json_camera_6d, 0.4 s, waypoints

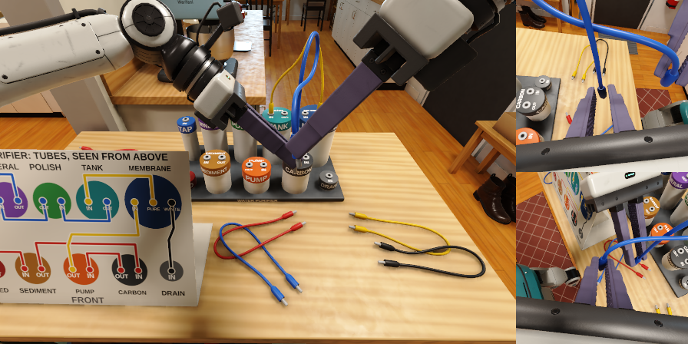R 54 -36 290, -51 55 67, 53 -41 74, 12. L 54 -28 394, 74 58 35, 7 45 -89, 21. Base. Head 0 43. Camera 509, 0 -73 -68
{"right": {"position": [0.054, -0.036, 0.290], "rotation": [-0.675, -0.733, 0.085, 0.535, -0.406, 0.741], "gripper": 0.012}, "left": {"position": [0.054, -0.028, 0.394], "rotation": [0.670, -0.681, -0.296, 0.067, 0.453, -0.889], "gripper": 0.021}, "base": [0.000, 0.000, 0.000], "head": [0.001, 0.751]}

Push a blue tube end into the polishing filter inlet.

{"right": {"position": [0.054, -0.036, 0.290], "rotation": [-0.677, -0.732, 0.077, 0.533, -0.416, 0.737], "gripper": 0.000}, "left": {"position": [0.054, -0.027, 0.394], "rotation": [0.669, -0.681, -0.298, 0.067, 0.454, -0.888], "gripper": 0.000}, "base": [0.000, 0.000, 0.000], "head": [0.001, 0.751]}
